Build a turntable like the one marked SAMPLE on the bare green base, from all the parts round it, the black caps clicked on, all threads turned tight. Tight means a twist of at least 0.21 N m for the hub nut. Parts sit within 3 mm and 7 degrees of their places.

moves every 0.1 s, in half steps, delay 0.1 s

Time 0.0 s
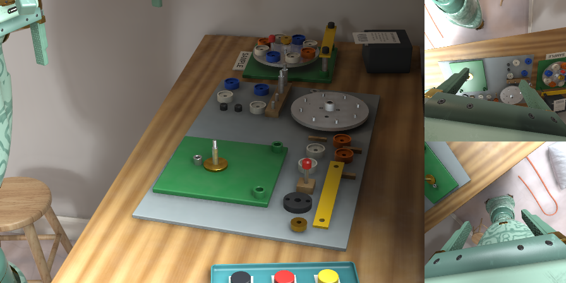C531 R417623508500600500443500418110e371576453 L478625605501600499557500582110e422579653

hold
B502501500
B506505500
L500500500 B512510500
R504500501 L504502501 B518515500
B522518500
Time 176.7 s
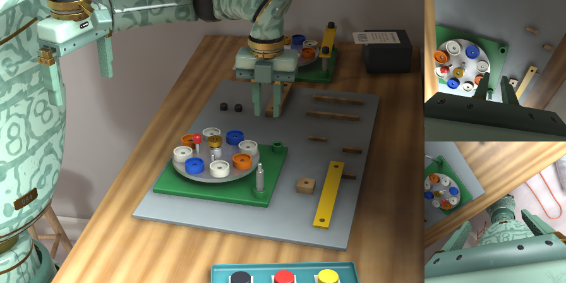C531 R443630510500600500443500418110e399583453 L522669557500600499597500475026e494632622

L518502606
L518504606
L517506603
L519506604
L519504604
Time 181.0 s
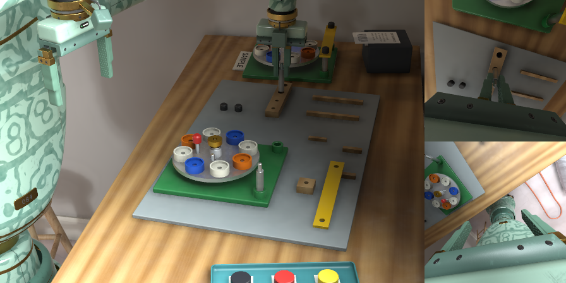C531 R443630510500600500443500418110e399583453 L535683630500600500597500475013e468628658

L490470407
L488482396
L485488391
L487492392
L487494390
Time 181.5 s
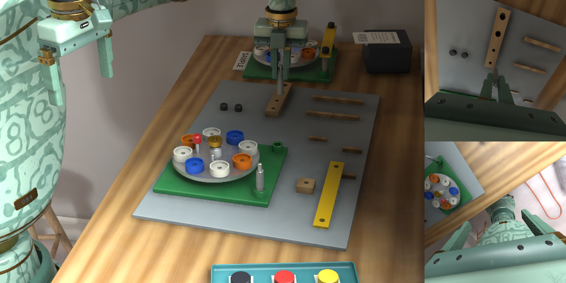C531 R443630510500600500443500418110e399583453 L533675605500600500597500475013e477631650

L486496393
L485500391
L487504398e538508438
L489510411e533502441
L492516431
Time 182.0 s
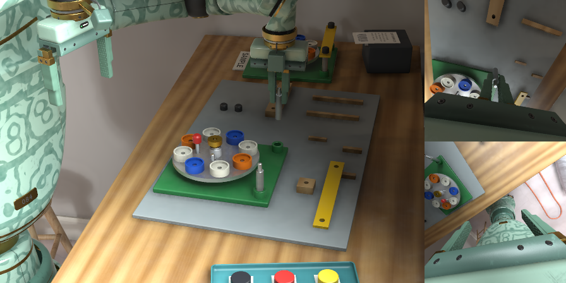C531 R443630510500600500443500418110e399583453 L530675576500600500597500475013e489635634

L494522456
L496520480
hold
L498500499
hold
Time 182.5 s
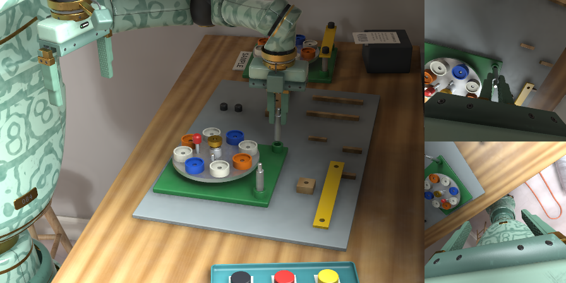C531 R443630510500600500443500418110e399583453 L528679565500600500597500475013e492637627

hold
L498506499
L498514499498502499500
L498516499
L498514499
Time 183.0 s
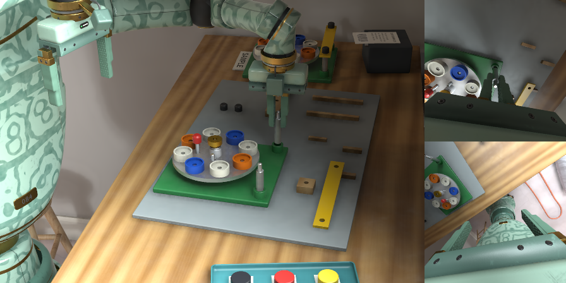C531 R443630510500600500443500418110e399583453 L528682564500600499597500474013e492638627

L498514499
L500518500
L500518500
L500508500
L498502499
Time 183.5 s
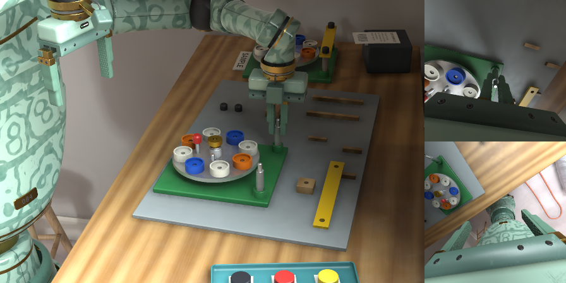C531 R443630510500600500443500418110e399583453 L528686564500600499597500474013e492640627

hold
hold
hold
L500500500500500500510
L500500500500500500508
hold
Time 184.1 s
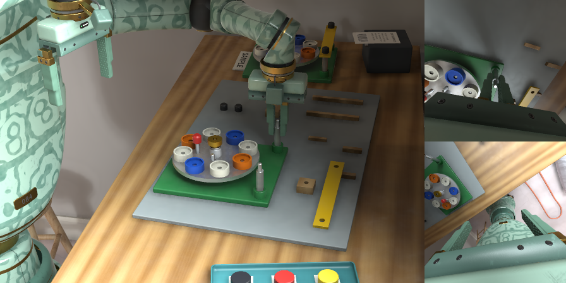C531 R443630510500600500443500418110e399583453 L528686564500600499597500474018e492640627

hold
L498494499
L498474499
L500452500
L501432498
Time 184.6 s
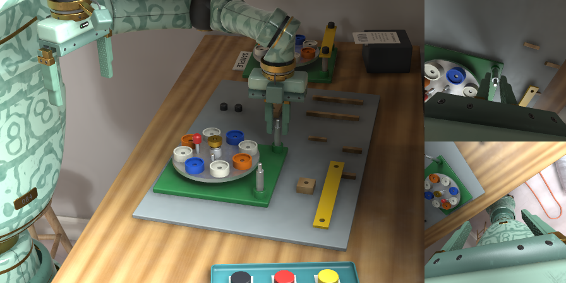C531 R443630510500600500443500418110e399583453 L528684564500600499597500474021e492639627

L503426490500500500519
L516458461
L530500430502500499500
L536528417504502499500
L536538415
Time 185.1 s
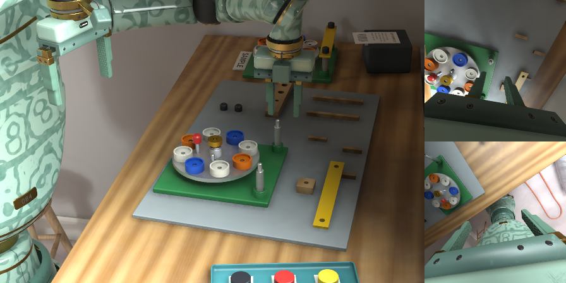C531 R443630510500600500443500418110e399583453 L532672556500600500597500474040e496634617

L535542419502502499500
L535544421
L533544420503502497500
L533544420
L530538430501502498500
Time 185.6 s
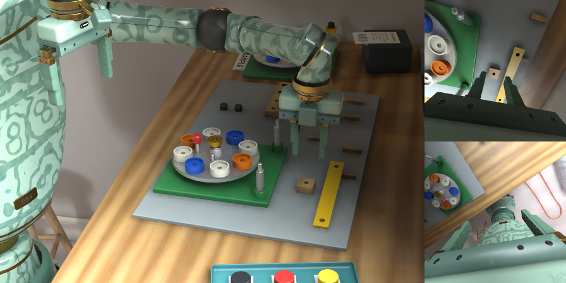C531 R443630510500600500443500418110e399583453 L541683534500600503596501473040e498639590

L526532441501502498500
L519526458503502497500
L511522470503502497500
L507514485
hold
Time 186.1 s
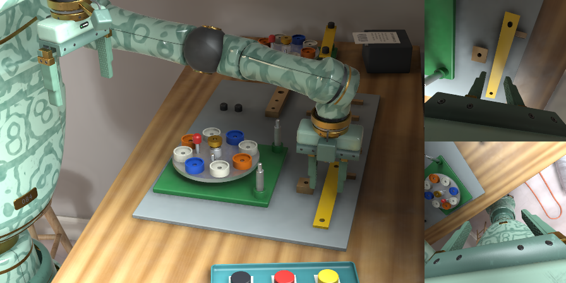C531 R443630510500600500443500418110e399583453 L547691520500600506596501471040e493638565

hold
hold
hold
hold
L498512499
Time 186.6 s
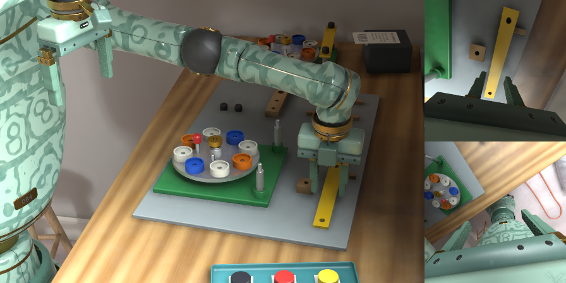C531 R443630510500600500443500418110e399583453 L548692520501600506596501471040e492638564

L498522499502500501500
L498524499
L500518500
L499514502
L499508502
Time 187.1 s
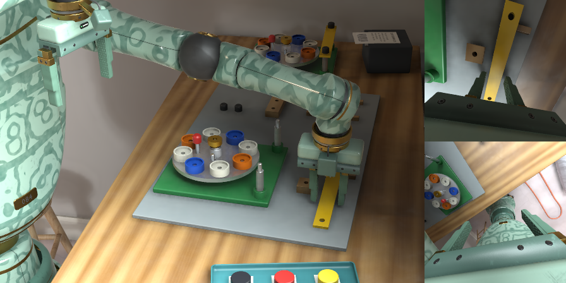C531 R443630510500600500443500418110e399583453 L548698520501600507596501471040e491639562

L499504502
hold
hold
L498498499501500498479
hold
hold
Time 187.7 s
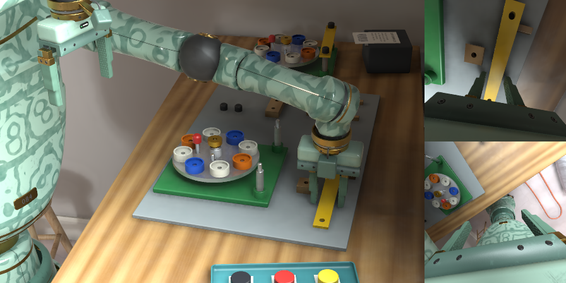C531 R443630510500600500443500418110e399583453 L548698520501600507596501471034e491640563

hold
L499496502
L499480502
L495462503
L478452512498500501500
L463448526
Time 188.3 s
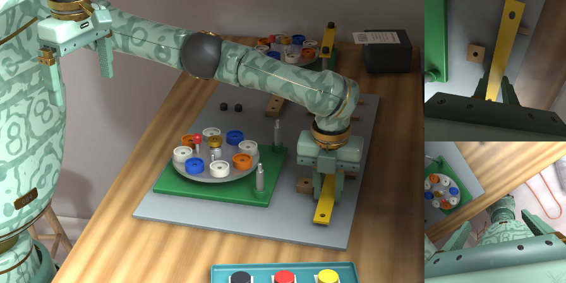C531 R443630510500600500443500418110e399583453 L547695520502600507596500471027e492639565

L449446539498500501500
L439440544495498503500
L434440547
L434446547499500504500
L437458542499500504500
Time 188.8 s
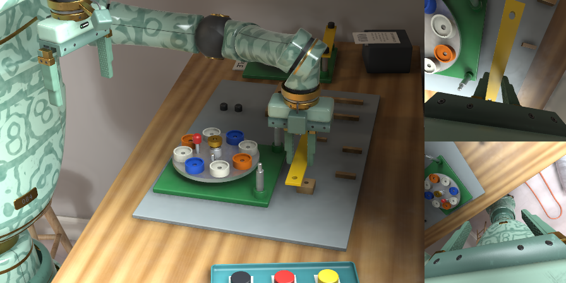C531 R443630510500600500443500418110e399583453 L534679529502600503596499472027e498639590

L443472537497498503500
L458492529497498503500
L473510519
L487512509499500502500
hold
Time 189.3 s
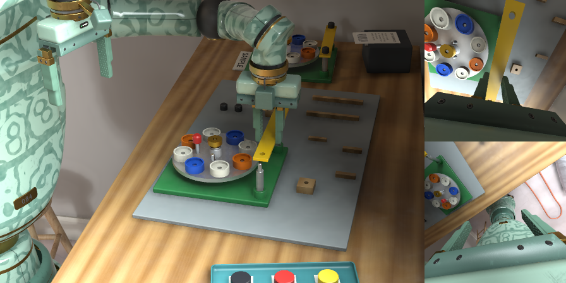C531 R443630510500600500443500418110e399583453 L521675538500600500596500472027e498636605

hold
L497508497
L497518497499500502500
L497518497
L498512499
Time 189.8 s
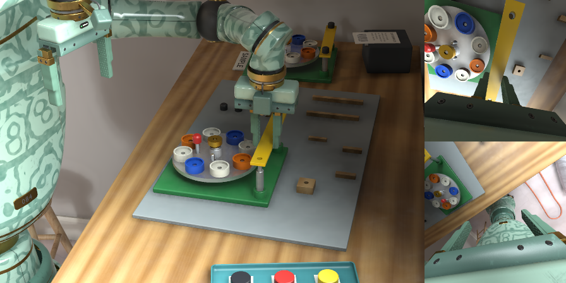C531 R443630510500600500443500418110e399583453 L520677538499600500596501472027e498638605

L500514500
L500516500
L500514500
L498508501
L498504501
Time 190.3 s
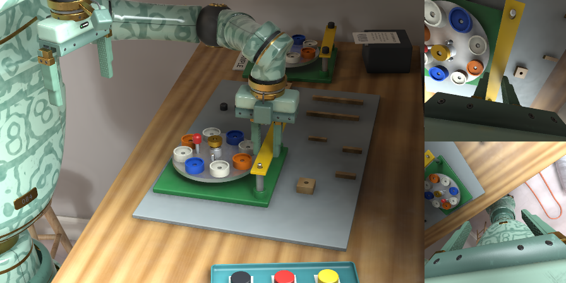C531 R443630510500600500443500418110e399583453 L521682537499600500596501472027e498641605

hold
hold
L500498500500500500500
hold
hold
